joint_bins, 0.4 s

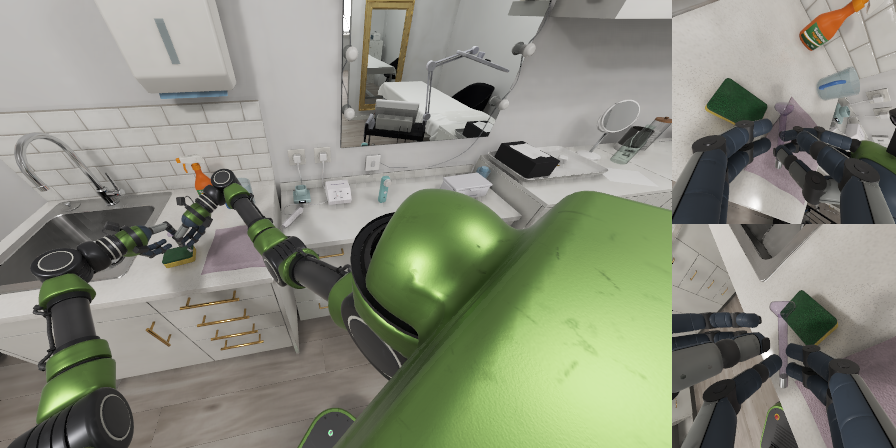R joints 14 51 57 75 -106 76, 768 -201 186, 32 53 -78, 32 -84 -44, 3, tips 0 -11 145, 12 10 147, -12 8 146. L joints -17 55 48 76 -69 84, 788 -172 216, 34 -64 -69, -21 -76 61, 27, tips 0 23 145, 12 -21 146, -12 -21 146. Torso joints 568. Camera 83 -69 739, 41 -60 -69, -82 -57 0

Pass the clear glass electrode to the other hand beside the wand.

128 128 128 128 128 128 0 128 128 128 128 128 128 128 128 128 125 138 100 135 134 110 55 128 128 128 128 128 128 128 128 128 128
